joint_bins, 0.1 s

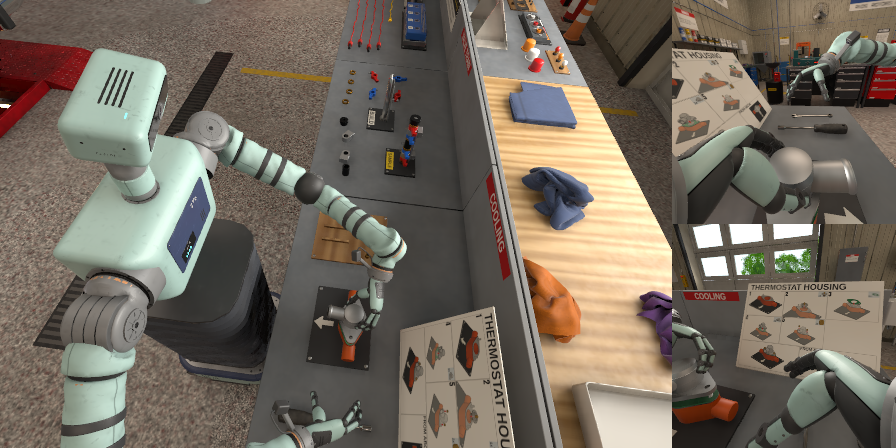R joints 8 65 -3 113 -112 51 -153, 470 -294 955, 7 70 -71, 100 -10 0, 81, tips 13 -10 103, 18 89 104, 3 90 105. L joints 64 12 -36 59 116 -86 15, 496 -89 928, -58 -33 -75, -49 87 0, 48, tips 13 -10 105, 18 -70 105, 3 -71 105. Torso joints 257. Base. Camera 449 -365 1758, -4 55 -83, 99 12 4

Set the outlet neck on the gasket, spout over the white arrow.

128 128 128 128 128 128 128 255 128 128 128 128 128 128 128 128 128 127 127 128 127 127 129 127 106 128 128 128 128 128 128 128 128 128 128 128 128 128
